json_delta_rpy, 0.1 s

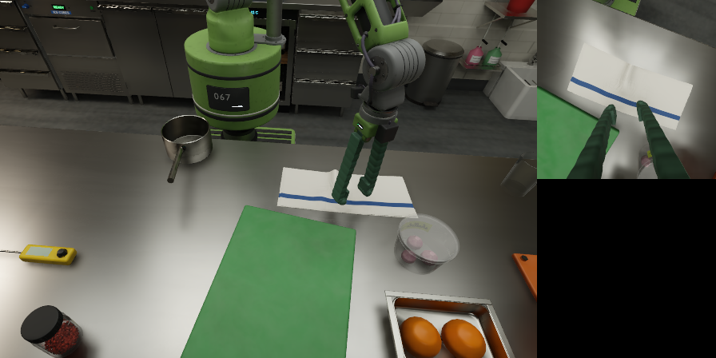R 599 381 62, 0 0 -100, -47 89 0, 52. Camera 1120 204 611, -70 -4 -71, -8 100 2

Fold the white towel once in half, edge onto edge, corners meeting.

{"arm": {"position": {"x": 0.4, "y": 0.7, "z": 2.7}, "rotation": {"roll": 0.0, "pitch": 0.0, "yaw": 7.3}}}
